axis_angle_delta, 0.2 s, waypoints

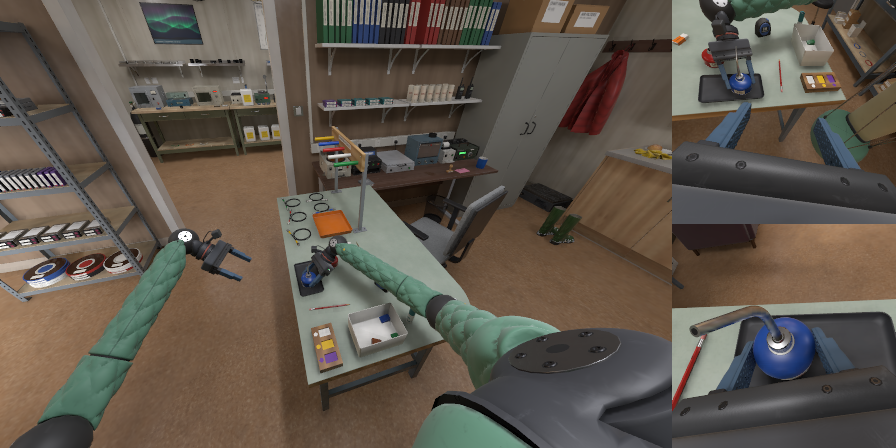R 806 -229 32, -4 75 -67, 100 6 0, 69. L 790 14 238, -40 -72 -57, -87 49 0, 80. Camera 145 -41 857, 72 -35 -60, -44 -90 0

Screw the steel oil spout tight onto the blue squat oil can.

right position: 0.0 0.0 -0.5; gripper: 5.9
left position: 0.0 0.0 0.0
